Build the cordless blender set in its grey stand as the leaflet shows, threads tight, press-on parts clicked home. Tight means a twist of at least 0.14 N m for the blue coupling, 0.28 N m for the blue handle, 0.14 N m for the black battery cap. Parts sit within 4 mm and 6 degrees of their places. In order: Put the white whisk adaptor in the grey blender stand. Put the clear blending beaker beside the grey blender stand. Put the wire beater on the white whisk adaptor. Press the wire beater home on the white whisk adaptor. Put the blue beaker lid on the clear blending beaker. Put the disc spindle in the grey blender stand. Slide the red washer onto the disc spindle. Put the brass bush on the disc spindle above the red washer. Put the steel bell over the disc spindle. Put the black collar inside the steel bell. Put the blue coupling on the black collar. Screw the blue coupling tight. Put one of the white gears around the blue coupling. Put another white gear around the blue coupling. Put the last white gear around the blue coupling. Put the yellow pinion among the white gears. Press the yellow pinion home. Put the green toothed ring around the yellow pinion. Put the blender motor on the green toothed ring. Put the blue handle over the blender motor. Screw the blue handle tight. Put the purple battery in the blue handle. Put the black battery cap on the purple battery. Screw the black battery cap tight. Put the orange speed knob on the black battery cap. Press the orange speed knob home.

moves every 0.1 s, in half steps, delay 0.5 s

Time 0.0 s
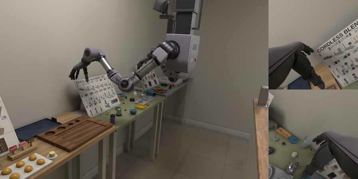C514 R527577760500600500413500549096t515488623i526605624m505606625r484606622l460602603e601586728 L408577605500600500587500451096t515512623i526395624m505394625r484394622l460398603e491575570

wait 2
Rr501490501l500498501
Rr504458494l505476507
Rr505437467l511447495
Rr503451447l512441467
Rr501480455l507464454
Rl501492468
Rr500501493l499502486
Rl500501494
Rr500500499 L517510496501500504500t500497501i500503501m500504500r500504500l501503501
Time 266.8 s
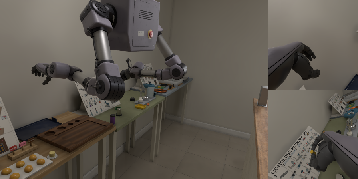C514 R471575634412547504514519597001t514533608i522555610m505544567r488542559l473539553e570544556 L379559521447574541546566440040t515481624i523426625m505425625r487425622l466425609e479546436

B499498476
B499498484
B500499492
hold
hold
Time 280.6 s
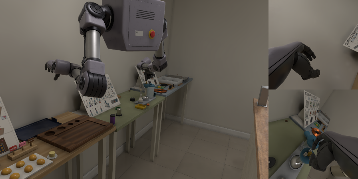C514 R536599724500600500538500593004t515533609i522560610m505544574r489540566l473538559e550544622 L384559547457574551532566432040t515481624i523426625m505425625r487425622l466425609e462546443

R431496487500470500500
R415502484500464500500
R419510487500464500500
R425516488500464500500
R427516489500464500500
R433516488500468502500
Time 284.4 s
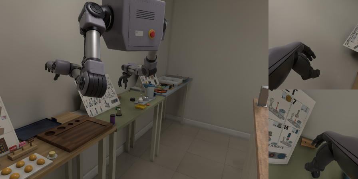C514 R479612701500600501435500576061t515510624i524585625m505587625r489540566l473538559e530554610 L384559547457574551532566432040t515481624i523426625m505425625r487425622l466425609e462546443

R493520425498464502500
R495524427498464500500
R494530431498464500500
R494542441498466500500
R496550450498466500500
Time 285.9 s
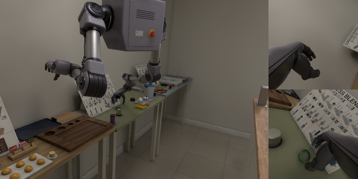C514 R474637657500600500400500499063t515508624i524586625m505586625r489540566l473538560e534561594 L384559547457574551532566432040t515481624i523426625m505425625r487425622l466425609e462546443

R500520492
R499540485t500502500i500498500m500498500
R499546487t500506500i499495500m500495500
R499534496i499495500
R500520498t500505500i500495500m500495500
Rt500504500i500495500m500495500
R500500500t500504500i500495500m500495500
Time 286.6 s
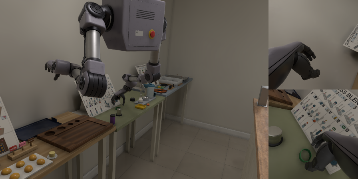C514 R474639656500600500400500499063t515508624i524586625m505586625r489540566l473538560e534561594 L384559547457574551532566432040t515481624i523426625m505425625r487425622l466425609e462546443

Rt500504500i500495500m500495500
Rt500499500i500495500m500495500
Rt500504500i500499500m500499500
Rt501514498i500496499m500496499r500500497l500500498
Rt501523496i500493499m500493498
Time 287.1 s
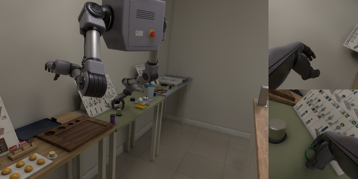C514 R474647655500600500400500499050t515514624i523579625m505579625r489540566l473538560e531560595 L384559547457574551532566432040t515481624i523426625m505425625r487425622l466425609e462546443

Rt501522495i499490498m500491497r500500497l500500497
Rt501522496i499488498m500488497r500500497
Ri499487498r500500497l500500498
Rr500500497l500500498
R500494500t502522495i499489498r500501497l500500498
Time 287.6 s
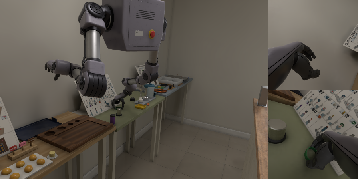C514 R474646655500600500400500499045t515516624i523575625m505576625r489540565l473538559e531560595 L384559547457574551532566432040t515481624i523426625m505425625r487425622l466425609e462546443

R500468500500504498500
R500438500500508498500t503523495r500501498l500501498
R500412500500512500500
R501398506500516500500r500501498l500501498
R503400525500518500500
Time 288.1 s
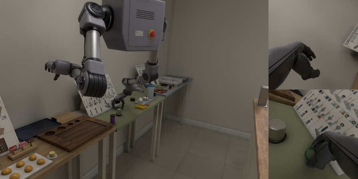C514 R474646655500600500400500499043t515517624i523574625m505575625r489540560l473538556e531560595 L384559547457574551532566432040t515481624i523426625m505425625r487425622l466425609e462546443

R504408548498520500500
R507428573498518500500r500501499l500501499
R507444593500518500500
R507462604500518500500
R507474604500518500500
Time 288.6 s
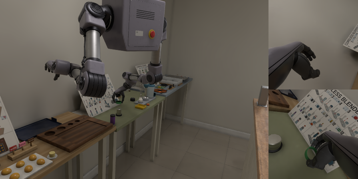C514 R474629655500600500400500507043t515517624i523574625m505575625r488542557l473539553e538562589 L384559547457574551532566432040t515481624i523426625m505425625r487425622l466425609e462546443

R508478606500518500500
R510478608502518500500
R514478605502518500500
R525478602502520500500
R547478588502518500500
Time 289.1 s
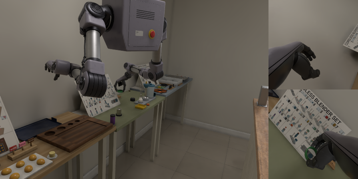C514 R475611675500600500403501524043t515517624i523574625m505575625r488543555l472540551e540557602 L384559547457574551532566432040t515481624i523426625m505425625r487425622l466425609e462546443

R568476574500518498500
R587478553500518498500
R598478541502518500500
R604482528502518500500
R606480522502518500500
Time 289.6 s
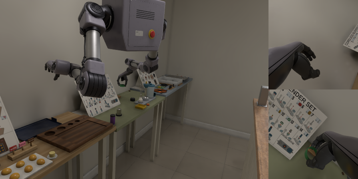C514 R479606703500600499408500540043t515517624i523574625m505575625r488543555l472540551e532547622 L384559547457574551532566432040t515481624i523426625m505425625r487425622l466425609e462546443

R604480520500518500500
R604482520500518500500
R600484521500518500500
R590490517500516500500
R571504513500512500500
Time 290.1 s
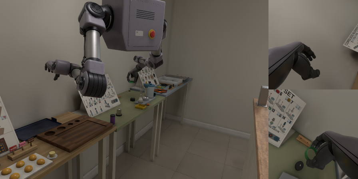C514 R502600717500600500416500555043t515517624i523574625m505575625r488543555l472540551e544540629 L384559547457574551532566432040t515481624i523426625m505425625r487425622l466425609e462546443

R543516509500506500500
R518516504
R506506501
R502500500500500498500
R500500500
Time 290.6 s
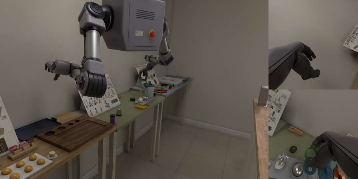C514 R531595723500600500427500569043t515517624i523574625m505575625r488543555l472540551e563532629 L384559547457574551532566432040t515481624i523426625m505425625r487425622l466425609e462546443

hold
hold
R500502500
R500506500
R500508500
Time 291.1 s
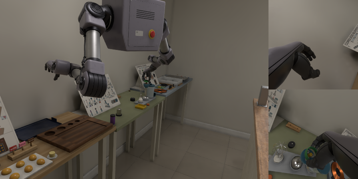C514 R535598724500600500428500570043t515517624i523574625m505575625r488543555l472540551e563532630 L384559547457574551532566432040t515481624i523426625m505425625r487425622l466425609e462546443

R500508500
R500506500
R500504500
R500504500
R500504500
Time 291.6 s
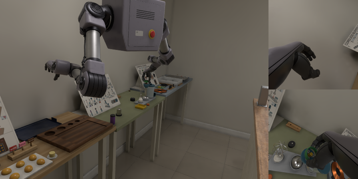C514 R535599724500600500428500570043t515517624i523574625m505575625r488543555l472540551e562532630 L384559547457574551532566432040t515481624i523426625m505425625r487425622l466425609e462546443

R500504500
R500504500
R500506500
R500508500
R500508500
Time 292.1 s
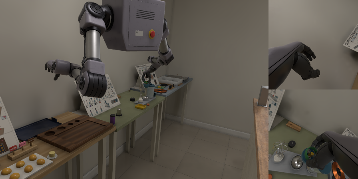C514 R535600724500600500428500570043t515517624i523574625m505575625r488543555l472540551e561532630 L384559547457574551532566432040t515481624i523426625m505425625r487425622l466425609e462546443

R500506500
R500504500
hold
hold
hold
